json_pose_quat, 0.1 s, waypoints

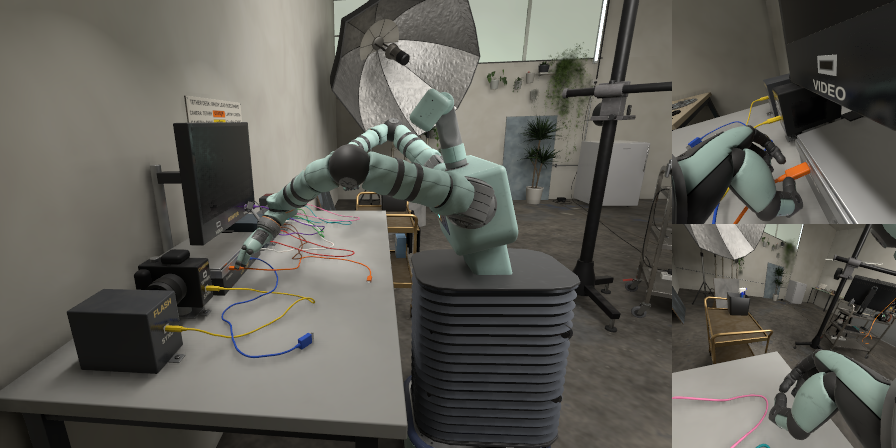R 444 -409 140, 29 -40 -87, -82 -58 0, 0, tips 14 32 90, 15 48 92, 5 36 62. L 695 253 66, 55 3 -84, 5 -100 -1, 11, tips 12 -23 90, 14 -55 92, 6 -38 54. Base. Camera 346 1099 423, 10 -96 -27, -99 -10 -2
{"right": {"position": [0.444, -0.409, 0.140], "rotation": [0.117, 0.858, -0.445, 0.227], "gripper": 0.000, "thumb": [0.014, 0.032, 0.090], "index": [0.015, 0.048, 0.092], "middle": [0.005, 0.036, 0.062]}, "left": {"position": [0.695, 0.253, 0.066], "rotation": [0.011, -0.958, -0.025, -0.285], "gripper": 0.011, "thumb": [0.012, -0.023, 0.090], "index": [0.014, -0.055, 0.092], "middle": [0.006, -0.038, 0.054]}, "base": [0.000, 0.000, 0.000]}

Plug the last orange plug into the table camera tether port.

{"right": {"thumb": [0.015, 0.032, 0.091], "index": [0.015, 0.047, 0.092]}, "left": {"position": [0.676, 0.252, 0.078], "rotation": [0.011, -0.959, -0.026, -0.283], "gripper": 0.012, "thumb": [0.014, -0.023, 0.090], "index": [0.014, -0.057, 0.092], "middle": [0.006, -0.037, 0.058]}}
